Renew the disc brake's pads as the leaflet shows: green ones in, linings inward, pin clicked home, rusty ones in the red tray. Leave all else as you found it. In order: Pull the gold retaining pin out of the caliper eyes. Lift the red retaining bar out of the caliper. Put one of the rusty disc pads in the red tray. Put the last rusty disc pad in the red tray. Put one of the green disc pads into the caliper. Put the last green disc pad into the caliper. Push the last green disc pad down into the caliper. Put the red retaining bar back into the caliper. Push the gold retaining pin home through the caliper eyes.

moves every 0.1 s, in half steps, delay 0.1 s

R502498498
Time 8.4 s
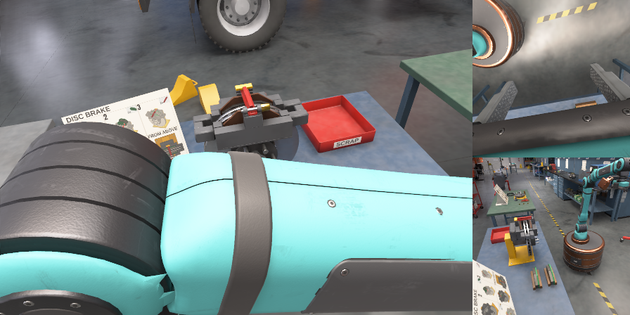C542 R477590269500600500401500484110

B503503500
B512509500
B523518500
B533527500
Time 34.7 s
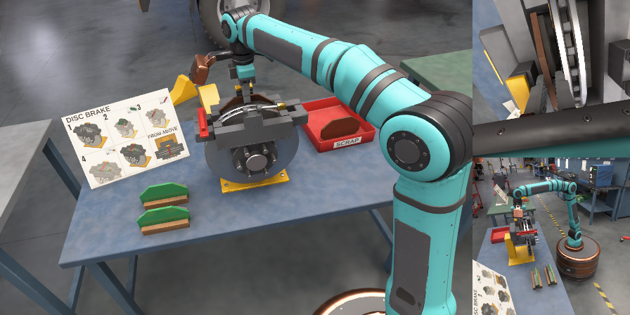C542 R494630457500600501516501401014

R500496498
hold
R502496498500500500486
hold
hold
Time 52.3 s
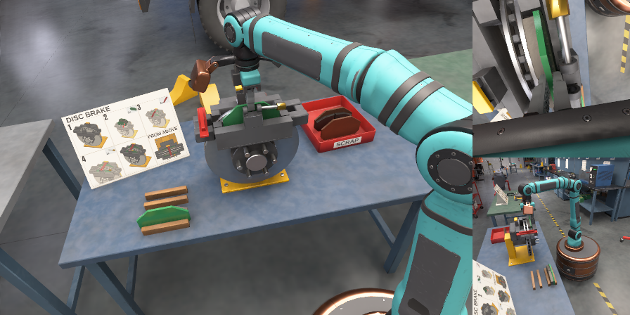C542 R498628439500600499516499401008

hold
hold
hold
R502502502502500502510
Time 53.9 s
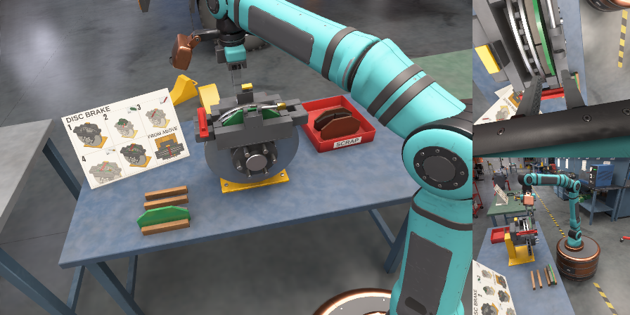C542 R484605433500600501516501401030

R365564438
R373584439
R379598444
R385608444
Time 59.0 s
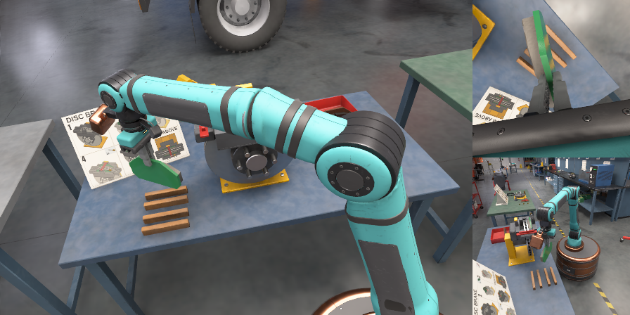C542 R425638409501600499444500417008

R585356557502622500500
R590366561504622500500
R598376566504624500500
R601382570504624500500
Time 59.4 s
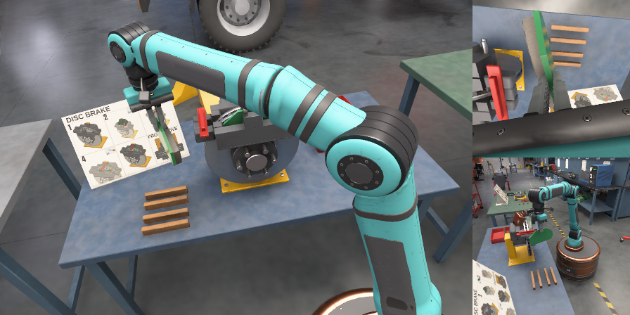C542 R440614420500600499402500480008

R609392575502624500500
R617400578502622498500
R626410585500622498500
R634420590500620498500
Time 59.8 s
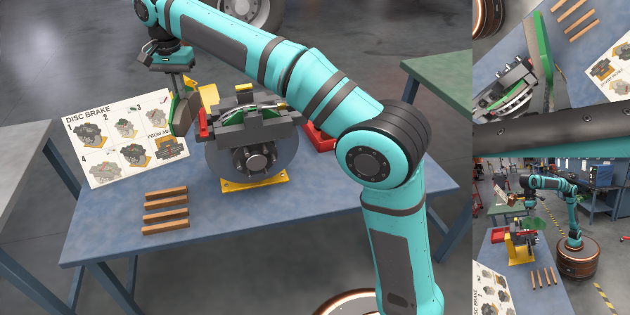C542 R455601431500600500408500540008

R639434596500616500500
R643448599502608500500
R639466594500594498500
R630484587500578498500
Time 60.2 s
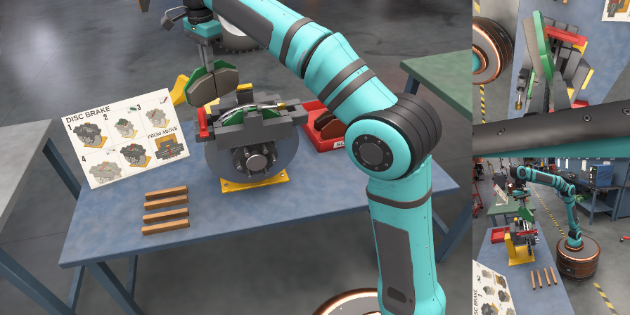C542 R479592449500600500457500590008

R606496569500558500500
R577502550500540500500
R548498527
hold
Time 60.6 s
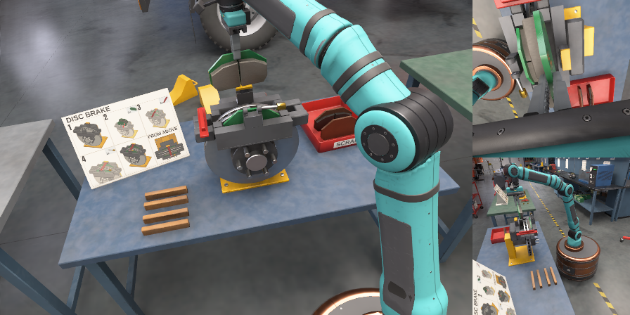C542 R493594458500600500481500598008

hold
hold
hold
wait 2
R504488496
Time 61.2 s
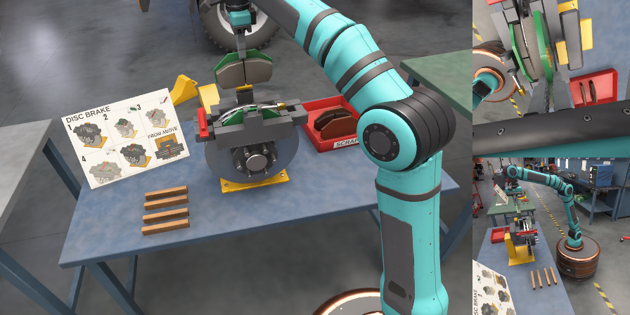C542 R494594459500600500484500599008

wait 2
R504522496
R502558496
R502588496
R503596494
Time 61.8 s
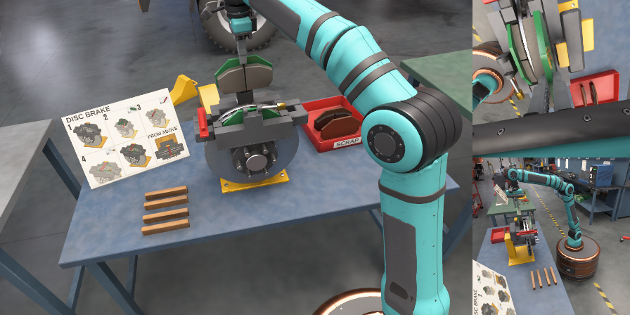C542 R494605459500600501484499599008

R505590494
R505578492
R505560492
R505546490
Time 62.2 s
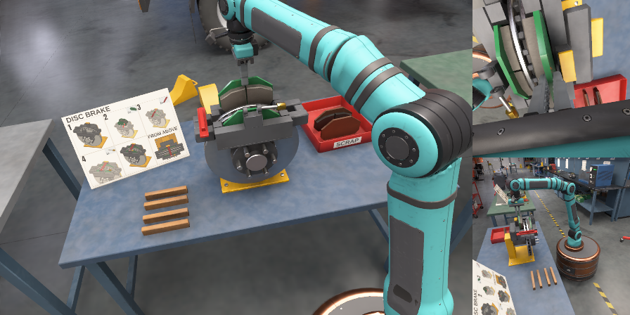C542 R494618459500600500484500599008

R505542492
R505538492
R507540495
R511542495
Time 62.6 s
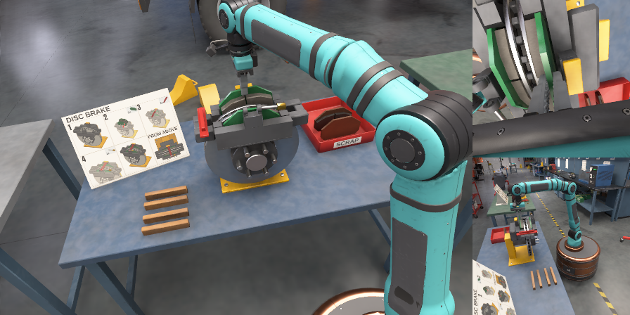C542 R493625458499600502484498599008

R515530495494500497500
R511534495494500497500
R510524497
hold
hold
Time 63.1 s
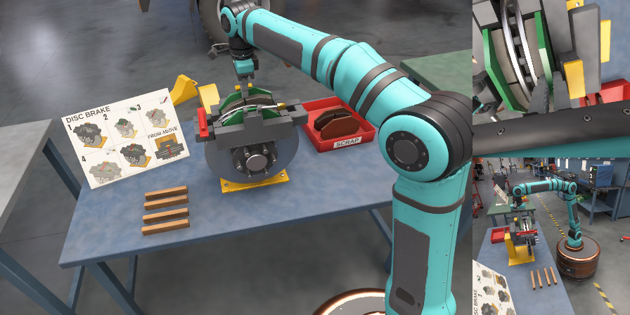C542 R494626458498600502484497599008

R510524497494500495500
R508514497
R506498497
R504498496494500495510
R505496494496500496505
R504498496
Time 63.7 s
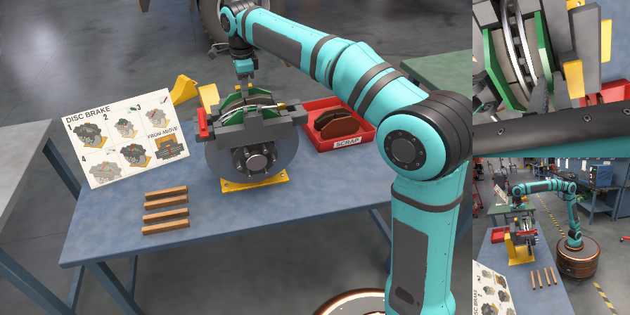C542 R494625458499600501484499599018

hold
R494496497
R480498494
R467500493
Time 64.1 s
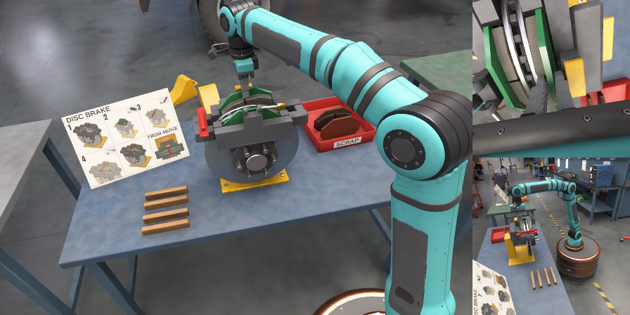C542 R494625458500600500484500599013

R461504492
R463506492
R465508492
R473506493
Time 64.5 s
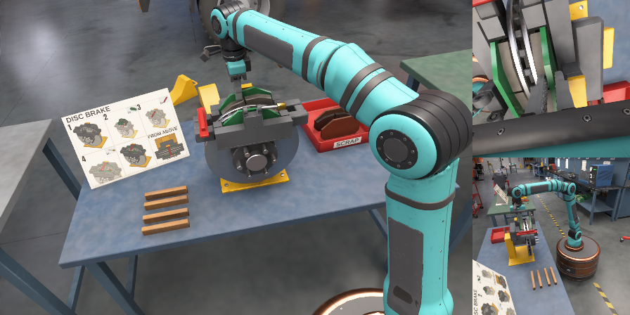C542 R487627457501600500484500599013

hold
hold
R500498498
hold
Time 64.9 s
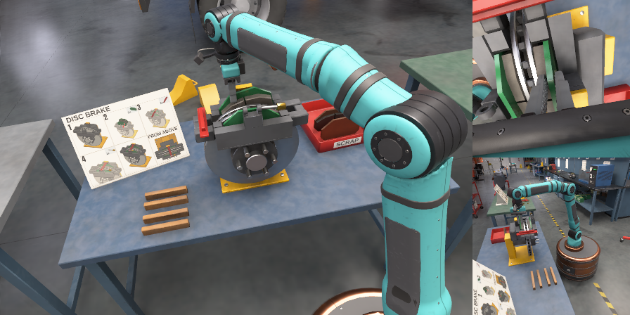C542 R484628456500600500484500599013

hold
hold
R502498498500500500487
hold
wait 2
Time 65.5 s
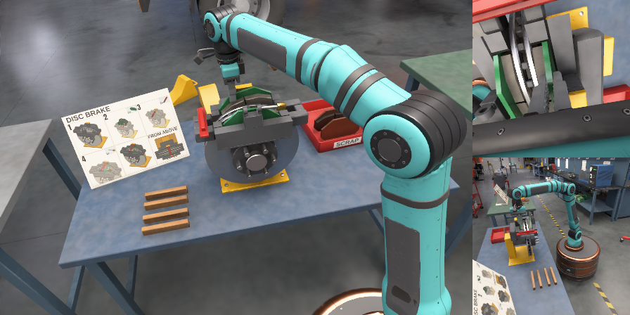C542 R484628457500600500484500599008

R505496494
R505488494
R507478495
R509468495
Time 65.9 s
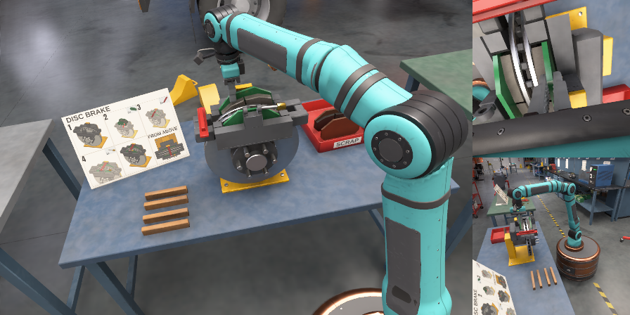C542 R484628457500600501484499599008

R509462495
R508474497
R505490494500500500500
R505506494
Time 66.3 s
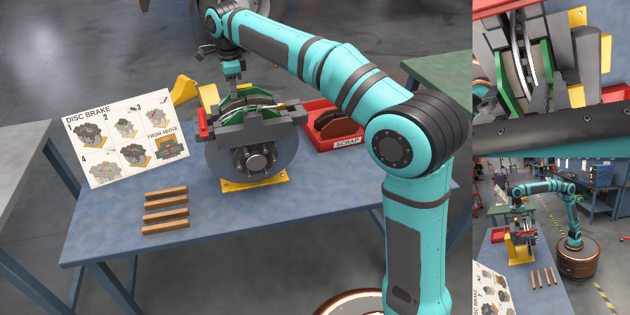C542 R485626457500600501484499599008

R503516494
R503520494
R503518494
R503510494
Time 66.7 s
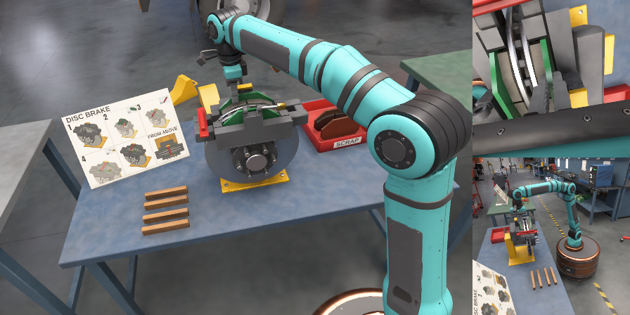C542 R486630457500600501484499599007

hold
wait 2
R501498492498500500510
R501498492498500500505
hold
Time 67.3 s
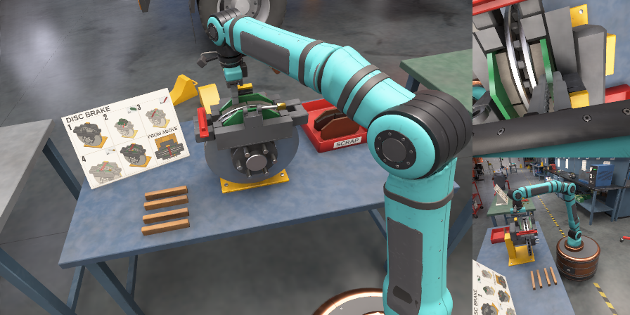C542 R486630456500600501484499599015

hold
hold
hold
R500480498500498500500
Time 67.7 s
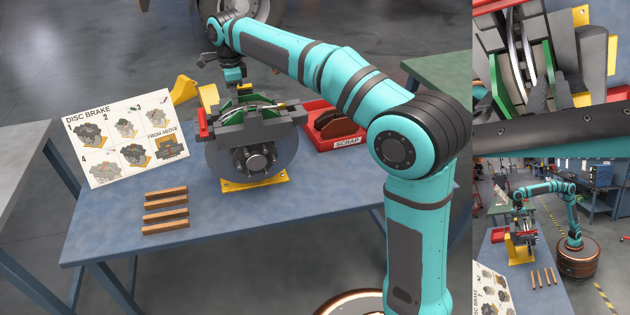C542 R485630456500600500484500599013

R500448496500494500500
R485430488500474500517
R464436476500440502500
R445460468498410500500
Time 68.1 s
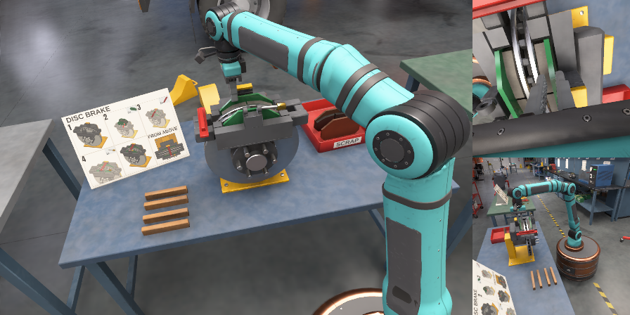C542 R484623456500600500477500597030

R437480466498392500500
R439492466500386500500
R443498466500384502500
R445502466500384502500
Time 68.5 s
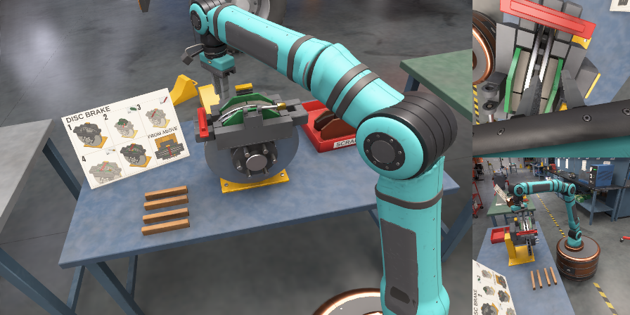C542 R474620450501600500426501567030

R443508466500384502500
R441514466500392502500
R443520466500404502500
R454518473500428502500
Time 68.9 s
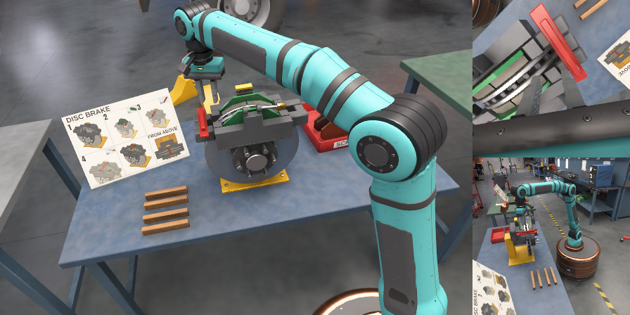C542 R464622445500600500400501510030

R474512483500456500500
hold
hold
hold
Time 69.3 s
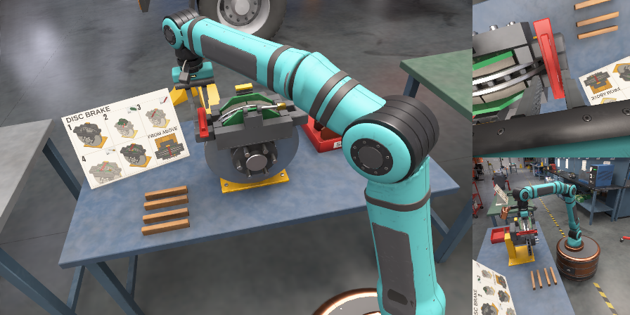C542 R460624442501600500401501484030

hold
R500522498500502502500
R500544498
R500560498
R500558498
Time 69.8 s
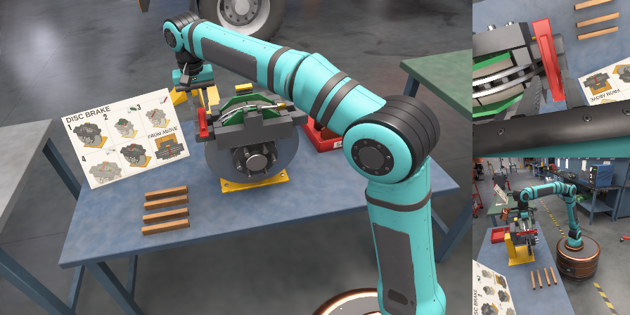C542 R459629442500600500401500484030

R502540498
hold
hold
hold
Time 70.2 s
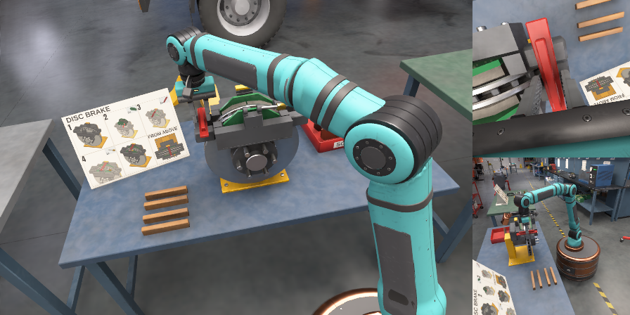C542 R459635442500600499401500484030

hold
R502498498502500500470
hold
hold
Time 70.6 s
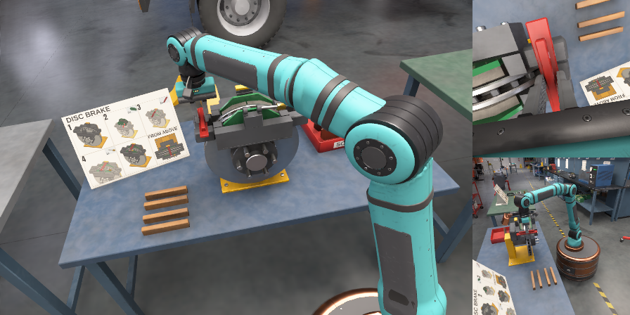C542 R459636442500600500401500484012

hold
R504480498
R510452499
R530422499
R560400498
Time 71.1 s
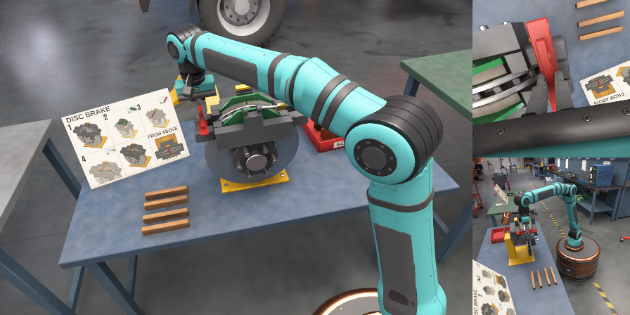C542 R460631443500600500401500484012

R593396499
R617406498
R629428497
R635450497
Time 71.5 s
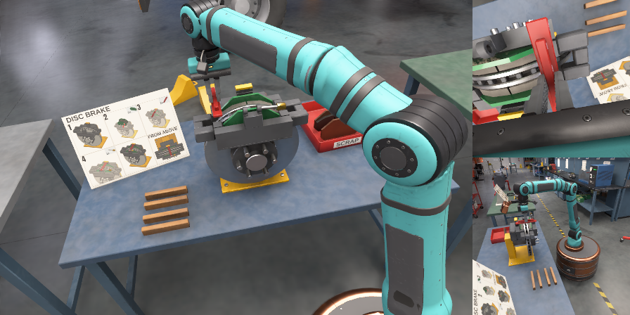C542 R477616443500600500401500484012

R627474499500500500500
R607492499
R575502497
R542504498
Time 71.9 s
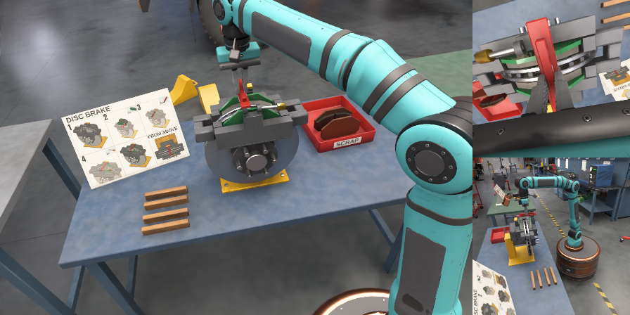C542 R495614443499600500401499484012

hold
hold
hold
hold
R502510498
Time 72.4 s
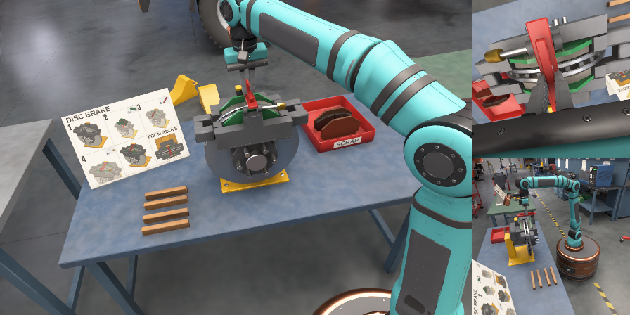C542 R497614443500600500401500484012

R502526496
R504538496
R502540498
R502534500
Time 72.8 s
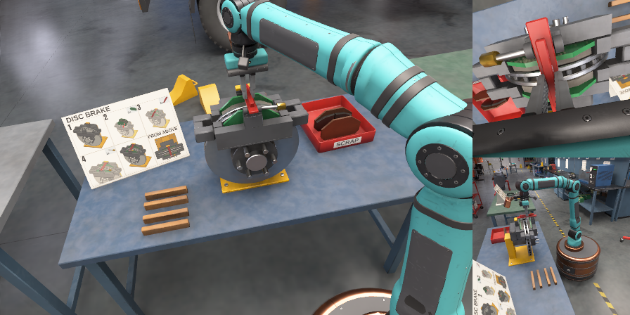C542 R497620443500600500401500484012

R502526504
R502514504
R501504506
R501498512
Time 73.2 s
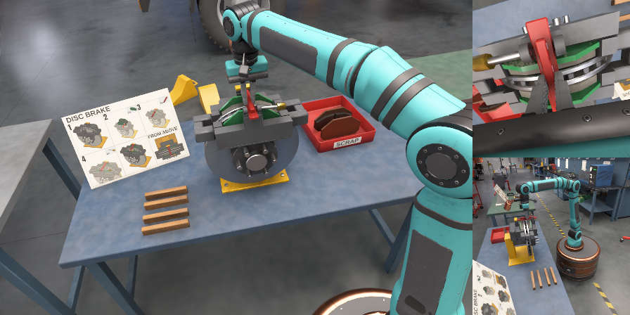C542 R497623443500600500401500484012

R500498520
R498498524
R498498524
hold
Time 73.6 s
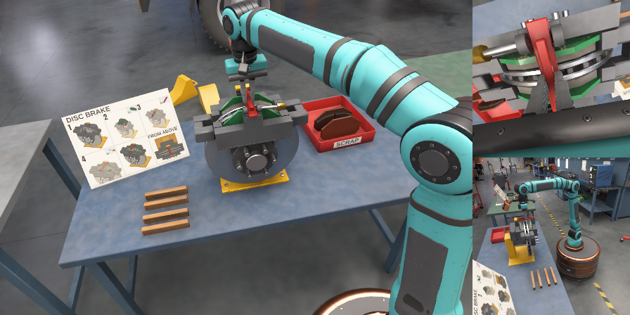C542 R496623448500600500401500484012

R501498508
hold
hold
hold
R502500500500500500514
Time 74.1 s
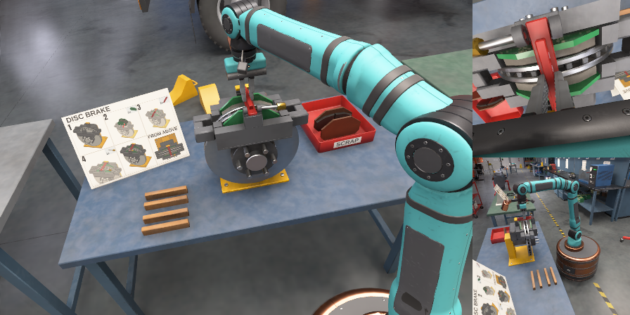C542 R496623448500600500401500484012

hold
hold
hold
R509484495500506500512
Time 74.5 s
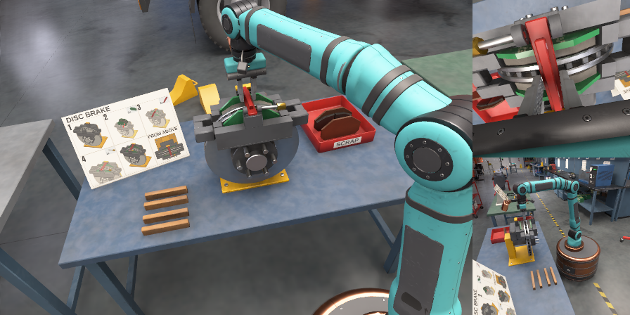C542 R496624448500600500401500484026

R515454491500518502500
R530432483500542502500
R547430473500572504500
R562442466497594506500
